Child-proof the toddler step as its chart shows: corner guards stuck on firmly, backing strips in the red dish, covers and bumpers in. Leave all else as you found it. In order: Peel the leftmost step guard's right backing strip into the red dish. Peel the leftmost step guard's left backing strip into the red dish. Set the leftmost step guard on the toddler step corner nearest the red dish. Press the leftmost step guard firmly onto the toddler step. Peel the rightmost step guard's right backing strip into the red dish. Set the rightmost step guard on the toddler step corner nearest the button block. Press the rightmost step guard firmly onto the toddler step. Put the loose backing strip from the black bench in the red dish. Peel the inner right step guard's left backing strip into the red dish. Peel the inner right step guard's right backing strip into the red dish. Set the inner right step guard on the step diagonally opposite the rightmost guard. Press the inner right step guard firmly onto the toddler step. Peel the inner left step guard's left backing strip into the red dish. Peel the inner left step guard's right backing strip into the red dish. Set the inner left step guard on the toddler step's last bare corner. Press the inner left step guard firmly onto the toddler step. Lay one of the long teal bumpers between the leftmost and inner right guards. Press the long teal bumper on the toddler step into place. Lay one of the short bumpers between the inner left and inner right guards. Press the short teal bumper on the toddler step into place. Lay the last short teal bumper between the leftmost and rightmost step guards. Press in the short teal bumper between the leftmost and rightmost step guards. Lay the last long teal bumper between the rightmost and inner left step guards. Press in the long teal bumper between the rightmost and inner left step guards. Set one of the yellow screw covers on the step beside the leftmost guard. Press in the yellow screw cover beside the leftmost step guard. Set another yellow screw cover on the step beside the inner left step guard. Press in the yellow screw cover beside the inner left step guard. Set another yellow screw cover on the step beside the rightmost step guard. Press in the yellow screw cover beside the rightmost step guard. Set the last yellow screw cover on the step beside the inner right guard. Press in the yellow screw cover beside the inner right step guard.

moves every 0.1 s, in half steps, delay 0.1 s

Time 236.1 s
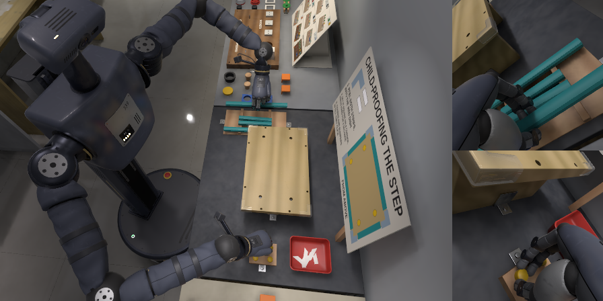C558 R504751310500600500592500539010t515532624i523558625m506557625r490543557l478542551e411688268 L513738456497600504511496599015t515467624i523437625m506438625r490459557l478459552e458658513

Ri499494498m500493497l500500499 L526408402540476515500
Ri499495498 L537422388545464509500e598492430
L545438382543454497500
L551450380536446487500
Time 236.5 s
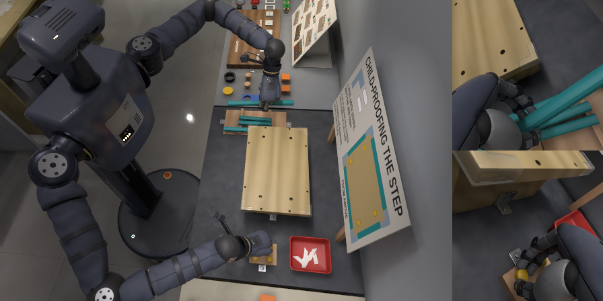C558 R504751310500600500592500539010t515533624i523557625m507557625r489543556l478542551e411688268 L517719438485594529497470595015t515467624i523437625m506438625r490458556l478458551e473657503

Rt499514496 L555464379525440480500
Ri499494498 L559474379515434474500
L562484381506432471500
L560492381494430468500e547484406
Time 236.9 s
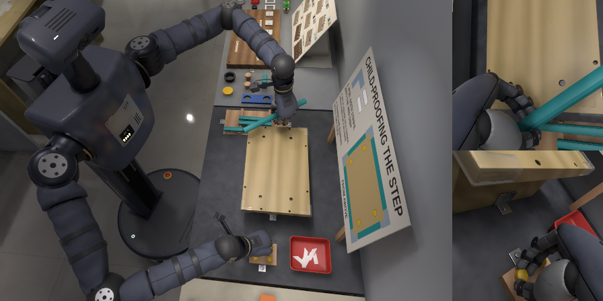C558 R504751310500600500592500539010t515533624i523557625m507557625r489543556l478542551e411688268 L528709413481589541454455577015t515467624i523437625m506438625r490458556l478458551e491653482

L560502381485430465500
L558508384477430465500
Rt499513497i499495499 L555522387469432468500
L552532396465436469500
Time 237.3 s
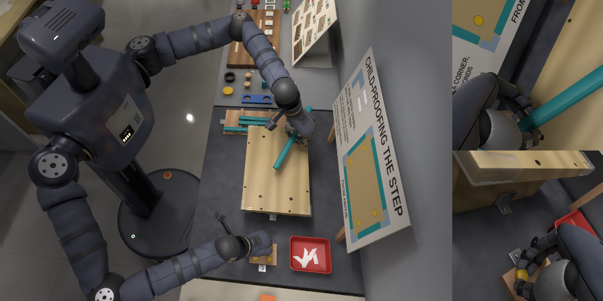C558 R504751310500600500592500539010t515533624i523557625m507557625r489543556l478542551e411688268 L541709387487596524414477545015t515467624i523437625m506438625r490458556l478458551e499652463

Rt499512497i499496499m499494497 L539544423470452478500
Rt499510497m499495497 L525548453479470487500
Rt499507498i499498499m500496498 L513534479489484493500
Rt499505499m500497499r500500501l501500501
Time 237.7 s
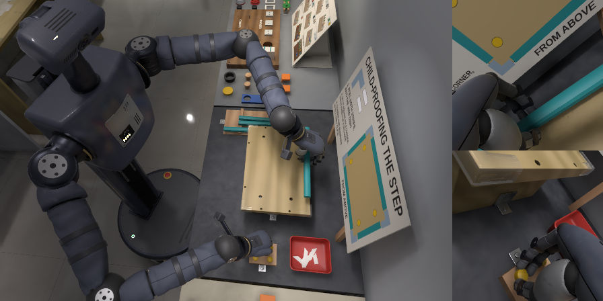C558 R504751310500600500592500539009t515533624i523558625m506557625r489543556l478542551e411688268 L549716369498600502401498514015t515467624i523437625m506438625r490458556l478458551e502659449

Rt499505499i500499499m500498499r500500502l501499502
Rt499506499m500497499r500499502 Lt500482494r499499499
Ri500498499
Rt499508498i499496499m500495498 L502504499
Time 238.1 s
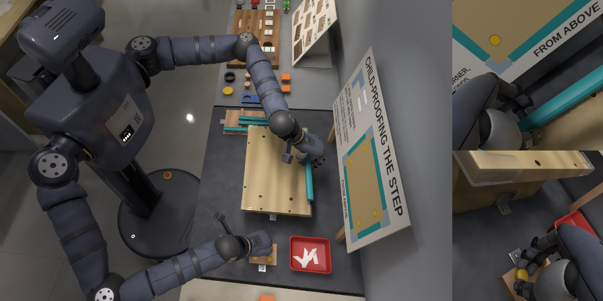C558 R504751310500600500592500539010t515533624i524558625m506557625r490542558l478541552e411688268 L550717368500600500401500512015t515467624i523437625m506438625r490458556l478458551e502660449

Rr500501499l500501499 Le500496500
Rr500501498 L502506501
Rt499507498i499497499m500496498
L502504499
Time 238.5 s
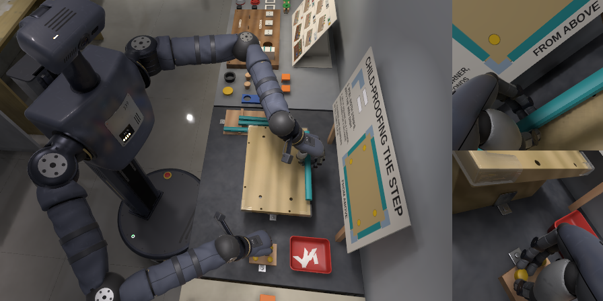C558 R504751310500600500592500539010t515533625i523558625m507557625r490543557l478541552e411688268 L550718369500600500401500512015t514467624i523438625m506438625r490457556l478458551e502659449

Rt499506498m500497498
Rm499496498r500500501
Rt499509498m499495498 L502508499498500501500
Rt500513496i499495498m499494497r500500499 L502518499498500499500
Rt500516495i499493497m500492496 L504526501498500499500
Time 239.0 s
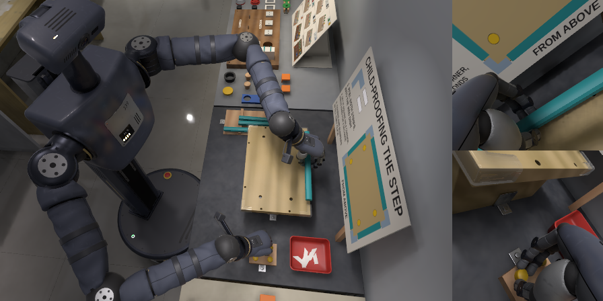C558 R504751310500600500592500539010t515532624i523558625m506557625r490543557l478542552e411688268 L550719369500600500401500512015t514467624i523438625m506438625r490457556l478458551e502660449

Ri499493498 L504526499
Rl500500499 L502520499t502482494
hold
L502516499
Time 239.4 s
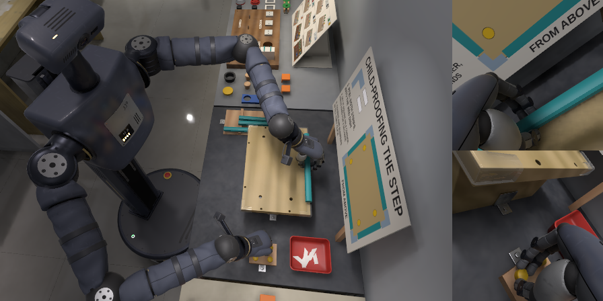C558 R504751310500600500592500539009t515533624i523558625m507557625r490543556l478542551e411688268 L550722369501600498401501512015t514467624i523438625m506438625r490457556l478458551e502662449

Rt500513496i499494498m499493497r500501500
Ri499495498
Rt500511497m499494497 L502514499t501491497i500505498m500505498
L502508499t500501500i500501500m500501500
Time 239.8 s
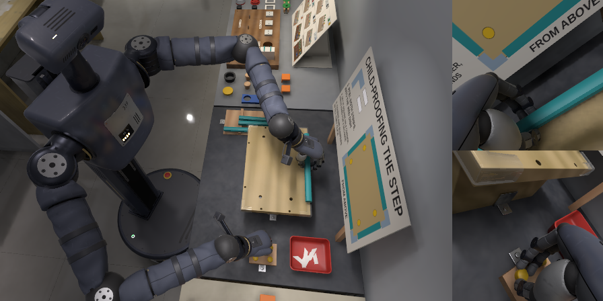C558 R504751310500600500592500539009t515533624i524557625m506557625r490543556l478542551e411688268 L550722369500600498401501512015t514467624i523438625m506438625r490457556l478458551e502662449

R501510498 L502504499t500502500i500499500m500499500
Rt500512497m500493497 L502502499t500503500i500497500m500497500
L500500500t500503500i500497500m500497500
L500498500
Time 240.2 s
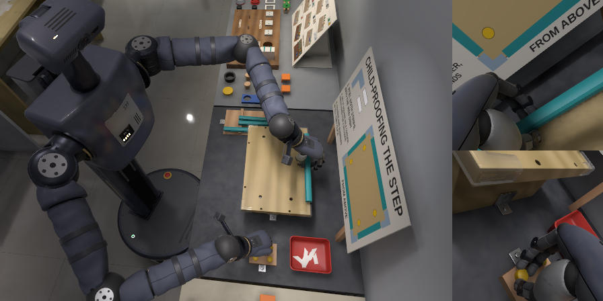C558 R504751310500600500592500539009t515533624i524557625m506557625r490543556l478542551e411688268 L550722369500600498401500512021t514470624i524435625m506435625r490457556l478458551e502662449

L504490499m500499500
Rt500511497m500494498 L508482498t500502500r500502504l501502503
Rm500495498 L518482499t501502500r500501504l500501503e503484491
Rt500510498i499496499 L535490498502500501500r500502507l500501504
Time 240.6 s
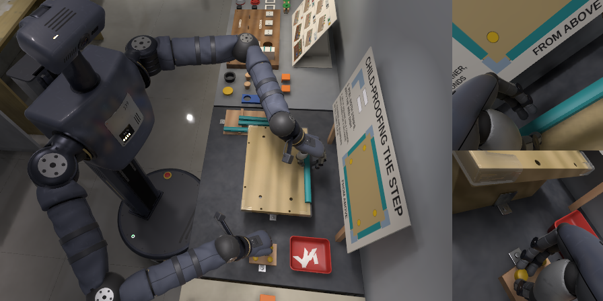C558 R504751310500600500592500539010t515533624i523557625m506557625r490543556l478542551e411688268 L551719369500600498401501512024t514472624i523434625m506434625r490458558l478459553e502661449

Rt500509498m500496498 L537500497502502501500r500500504l500501502
Rt499508498i499497499 L522510497m500499500l501502504
Rt499507498m500497498 L509524501r500500502
Rt499505499i499498499m500497499r500499501l501500501 L503542503t501496500r500500502l501501503
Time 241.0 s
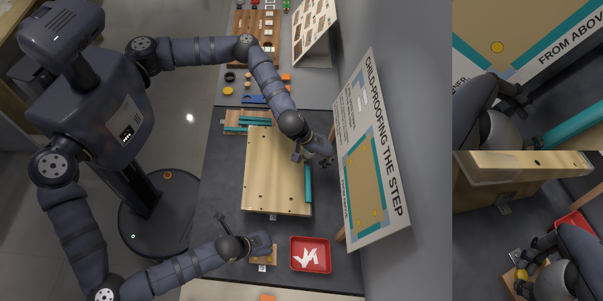C558 R504751310500600500592500539010t515533624i523558625m507557625r490543556l478542551e411688268 L556718368500600499401500512028t515476624i523434625m506433625r490459563l478461557e502660447

Rt500504499m500497499r500499502l501499502 L504552505t501495500r500500502
Rt500505499 L504552505r500500502
Ri500496499m499495498 Lt502494500r500501501
Lt502494501
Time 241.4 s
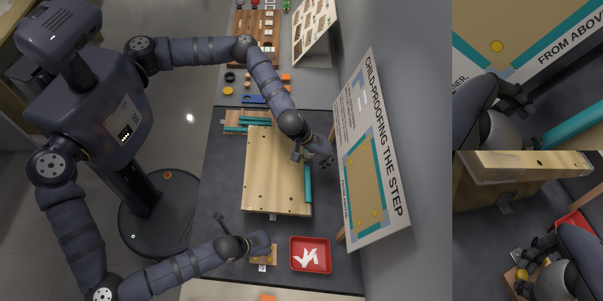C558 R503751310501600500592499539011t514533624i523559625m507558625r490542558l478541552e411688268 L556718368499600498401500513028t514476624i523434625m506433625r490459565l479461559e502661447

hold
L506538505t502493501
Rt501504499i499498499m500497498 L505516503t503493500
Rr500499501l501500501 L500484513504506505500
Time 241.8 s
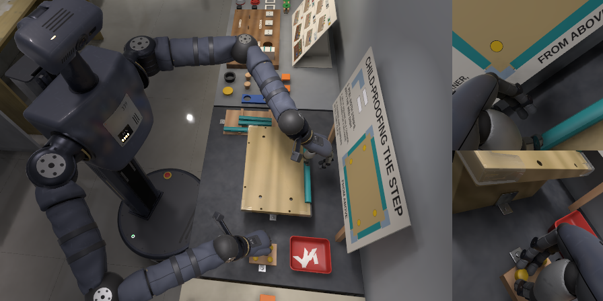C558 R504751310501600500592499539010t515532625i524558625m506557625r490542558l478540553e411688268 L556718368498600499401499513026t514474625i523434625m506433625r490460565l479461559e502661447

Ri499499500m500498499 L490446530505518515500t502494499e498464534
Rt499509498i500498500m500498500e498498501 L476424558504534526500t500500499e492456563
Rt499513496i499496499m500496499 L458432582499550538500t499503500i500499500l500500501
Rt499513496r500501498l500501499 L450456601495562544500t499504500r500500501
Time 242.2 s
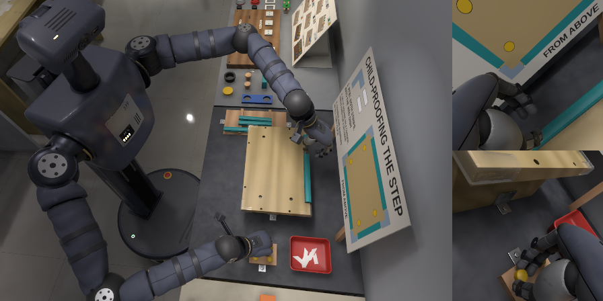C558 R504751310500600500592500539011t516531625i523558625m506557625r490541559l479540553e411687268 L552707377484599503406484529021t516469624i523434625m506433625r490460565l479461559e501655454

Rt499510497l500501498 L447474608490568541500t499503500
Rt499508498i500497499m500497499r500501498 L442494612484568530500
L438512613479564521500
Rt498508498 L438528611476562510500
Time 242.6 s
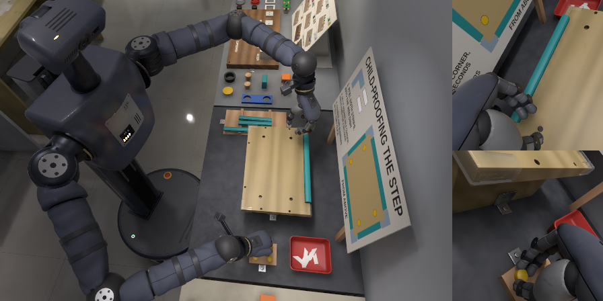C558 R504751310500600500592500539010t516532624i523558625m506556625r490543557l478541552e411687268 L539702400463593508436469570025t515473624i523433625m506433625r490460566l478461560e495656474

L439540609473558500500
Rt498507498i499498499m500498499 L439554607475554493500e424512594
Rl500500501 L439564602479550486500
Rr500500501 L443574595481546479500
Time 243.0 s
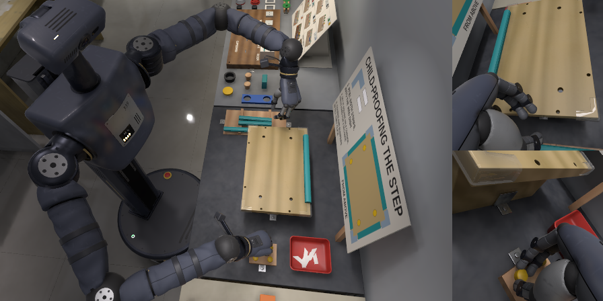C558 R504751310500600500592500539010t515532624i523558625m506556625r490543557l478541552e411687268 L526712423468595506470484594026t515473624i523433625m506433625r490460566l478461560e481661495

Rt499509498i499497499m500497499 L445582588484542474500
Rt499512497i499495498m500495498r499500500 L450590582487540472500
Rt499513496r500500499l500500499 L456596574491538471500
L466590559494532475500
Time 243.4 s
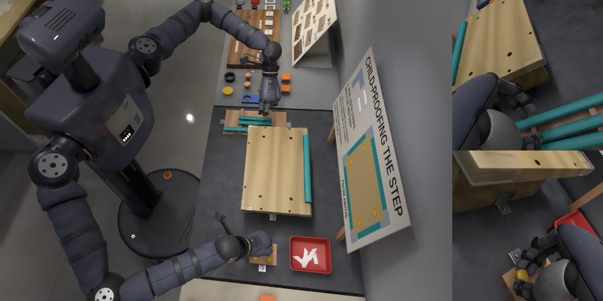C558 R504751310500600500592500539010t515532624i523558625m506556625r490543558l478541552e411687268 L515729441488599502499498600026t515473624i523433625m506433625r490460566l478461560e465661509

Rt499512497r500501498 L476574537497522482500
Rt499511497 L489548518498512492500
L498524507499504498500
hold
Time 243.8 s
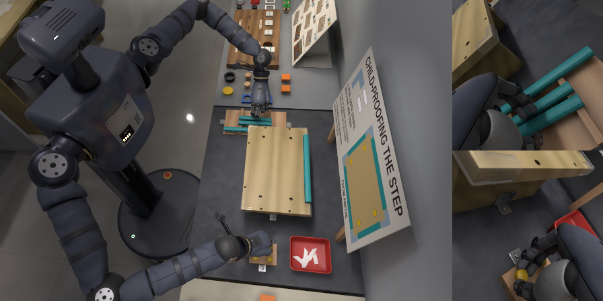C558 R504751310500600500592500539010t515532624i523558625m506556625r490543556l478541551e411687268 L511743449499600500512500599026t515473624i523433625m506433625r490460566l478461560e460660512

hold
Ri500496499
hold
Rm500496498
Rt499510498 L501496498
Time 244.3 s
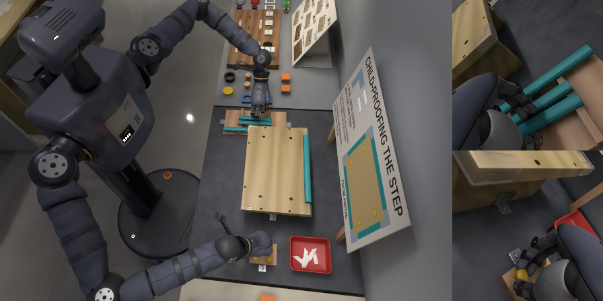C558 R504751310500600500592500539010t515532624i524558625m506556625r490543556l478541551e411687268 L511743449499600500512500599026t515473624i523433625m506433625r490460566l478461560e460660512

Rt499509498i499497499
hold
Rt498507498m499497499
Rt498506498i499498499r500499501
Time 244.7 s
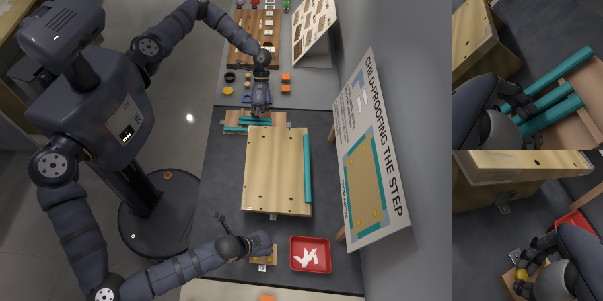C558 R504751310500600500592500539010t515532625i524558625m507557625r490543556l478541551e411687268 L511742448500600500512500599026t515473624i523433625m506433625r490460566l478461560e460660512

Rm500498499r500499502l501500501 L501502498500502500500
Rl501499502 L501514496500506500500
Rt499509498i499497499m500496498 L500524492499508498500
Rt500513496i499494498m500494497l501500500 L500528494500506500500
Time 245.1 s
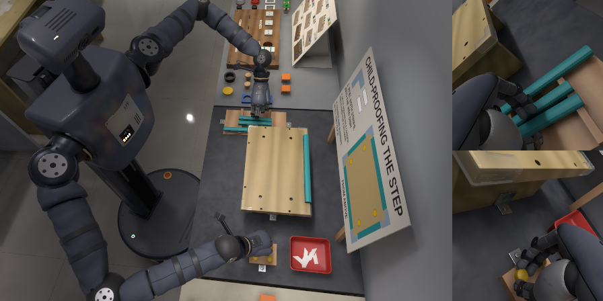C558 R504751310500600500592500539011t515532624i523558625m506557625r490542558l478541553e411687268 L511744448500600500515500599026t515473624i523433625m506433625r490460566l478461560e461661511

Rt500516496i499493498m499493497r500500499l500501499 L501524498
Rt500516495r500501498 L501514504
Rl500501499 L504506511
Rt500514496i499495498m500494497 L505502515
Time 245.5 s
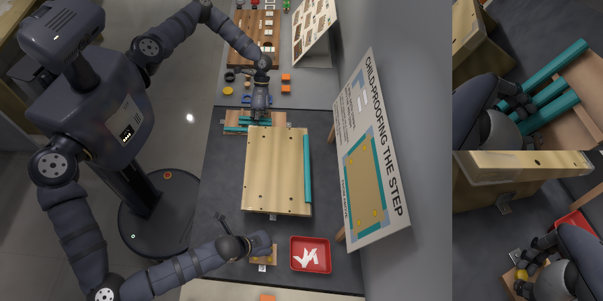C558 R504751310500600500592500539009t515533624i523557625m506556625r490543557l478541552e411687268 L511748448500600500517500599026t515473624i524433625m506433625r490460566l478461560e462662510

Rt499511497m500495498l500500499 L504500513
Rt499510497i499496498m500496498 L504500513
Rt499509498i499496499 L504502511
Ri499497499 L502502508
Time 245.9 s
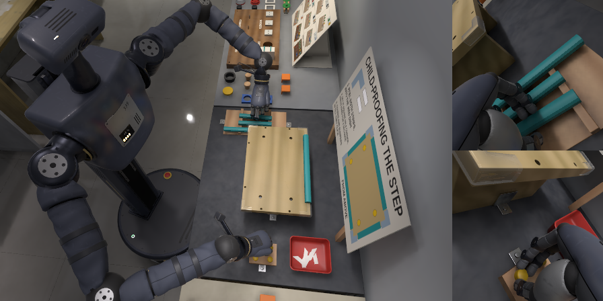C558 R504751310500600500592500539010t515533624i523558625m506556625r490543556l478542551e411687268 L512748451500600500517500599026t515473624i524433625m506433625r490460566l478461560e462662511

Ri499496499 L502504499
L500514492
L498522488
Rt499508498m500497499 L500516492
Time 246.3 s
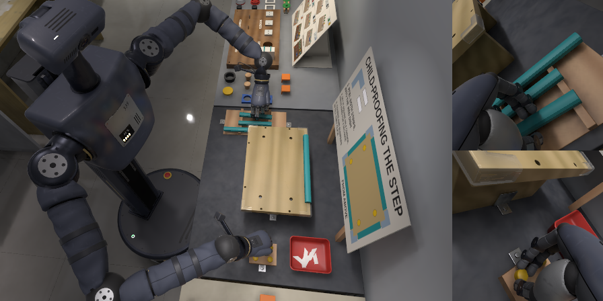C558 R504751310500600500592500539010t515533625i523558625m506556625r490543556l478542551e411687268 L512749451500600500517500599026t515473624i524433625m506433625r490460566l478461560e462662510

Rt499507498i500497499
Rl501500501 L501508498502500499500t500495500i500505500m500503501
Rt499506498m500497499r500499501
Li500505500m500503501
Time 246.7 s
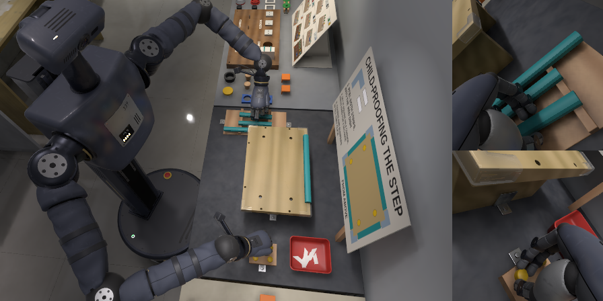C558 R504751310500600500592500539010t515532624i523558625m506557625r490543556l478542551e411687268 L512750450500600499517501599023t515472624i524434625m507436624r490460566l478461560e462663510

Rt499507498 Lt499500500i500501500m500499500
Rt499510497i499496498m500496498 Lt500493498i500503499m500503498r500500499l501499499
Rt499512497i499495498m500495498 Lt501485496i499506498m499507497r500500497l501500497
Rt499513496r500501499 Lt502480493i499509497m499509496
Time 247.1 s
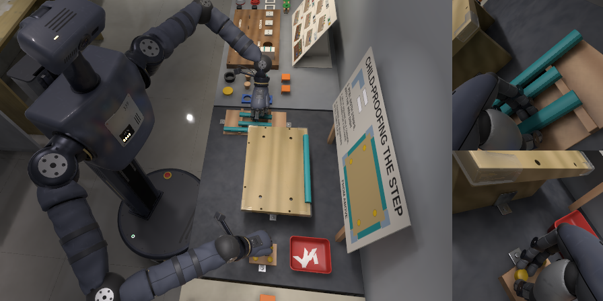C558 R504751310500600500592500539010t515532624i524558625m506557625r490542557l479542552e411687268 L512751450500600500517500599018t515470624i524437625m507437625r490460566l479461560e462663510

Rt500515496i499494498m500494497l500500499 Lt502482494r500500497l501500497
Lt502482494i499509497m500510496r500500497l501499497
Li498510497
Rt499514496 Lr500500497l500500498
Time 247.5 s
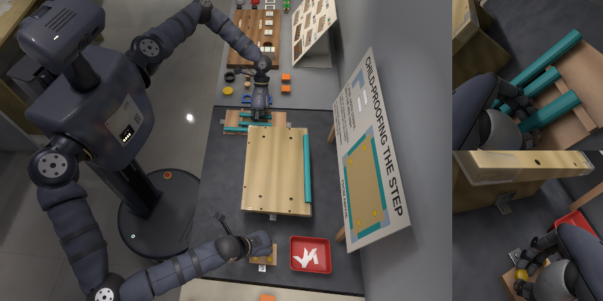C558 R504751310500600500592500539009t515533624i524557624m506557625r490543556l478542551e411687268 L512751450500600500517500599015t515468624i524438625m506438625r490460562l479461556e462663510

Rt499512496i499495498m500494497 Lr500500497l500500498
Rt499511497i499495499m500495498
Rt499510497i499496499m500496498 L502490499i499509497r500499497l500499498
L502468499
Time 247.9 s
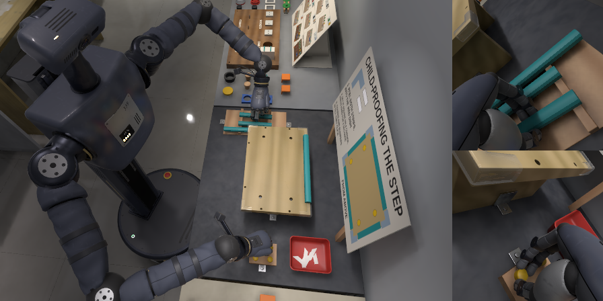C558 R504751310500600500592500539010t515532624i524557625m507557625r490543556l478541551e411687268 L512750450500600500517500599015t515468624i523438625m507438625r490460558l479460553e462663510

Rt499509498 L505440494
Rt499508498i499497499 L510414484r500499499l500499499
L520400464501502502500
Rm500497499 L532396440501504502500
